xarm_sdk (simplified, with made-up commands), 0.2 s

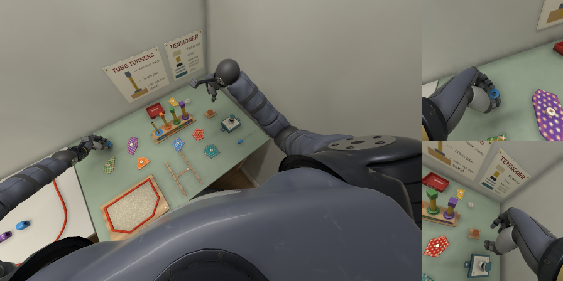R 540 -175 1013, 0 0 -100, 100 0 0, 20, tips 15 23 124, 15 71 126, 6 43 74, -10 40 66, -22 39 59. L 582 392 815, 14 -40 -91, -95 -32 0, 12, tips 16 -28 124, 15 -66 125, 7 -44 72, -10 -40 64, -22 -40 58. Base. Camera 108 -21 1499, 41 -14 -90, -33 -94 0
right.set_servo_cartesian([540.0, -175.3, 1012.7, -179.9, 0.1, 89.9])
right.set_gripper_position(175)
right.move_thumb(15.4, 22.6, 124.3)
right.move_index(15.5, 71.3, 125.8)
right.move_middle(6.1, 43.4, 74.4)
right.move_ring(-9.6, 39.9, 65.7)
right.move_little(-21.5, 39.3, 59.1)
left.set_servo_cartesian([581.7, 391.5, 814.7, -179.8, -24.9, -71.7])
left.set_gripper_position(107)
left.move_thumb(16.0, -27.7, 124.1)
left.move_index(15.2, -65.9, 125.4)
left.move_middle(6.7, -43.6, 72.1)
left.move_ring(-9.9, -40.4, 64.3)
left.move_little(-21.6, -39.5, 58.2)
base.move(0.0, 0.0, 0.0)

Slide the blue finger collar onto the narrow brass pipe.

right.move_thumb(15.6, 22.2, 124.3)
right.move_index(15.4, 71.4, 125.7)
right.move_middle(6.0, 43.7, 74.1)
right.move_ring(-9.6, 39.8, 65.7)
right.move_little(-21.4, 39.3, 58.9)
left.set_servo_cartesian([581.7, 391.5, 820.6, -179.8, -24.9, -71.7])
left.set_gripper_position(0)
left.move_thumb(15.8, -36.2, 122.0)
left.move_index(16.0, -58.3, 123.5)
left.move_middle(6.7, -43.6, 69.2)
left.move_ring(-9.9, -40.4, 61.4)
left.move_little(-20.5, -39.5, 56.6)
